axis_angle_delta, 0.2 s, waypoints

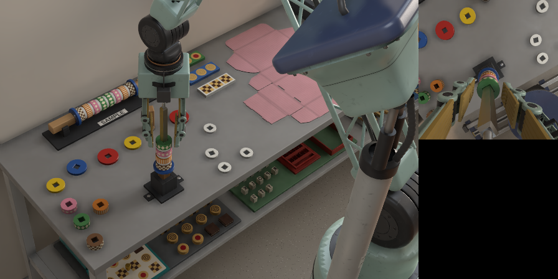R 621 113 203, 0 0 -100, -62 -79 0, 53. Base. Camera -367 886 1463, 51 -48 -71, -65 -76 4

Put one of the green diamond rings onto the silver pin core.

position: 0.0 0.0 -0.1; gripper: 5.4
base: 0.0 0.0 0.0
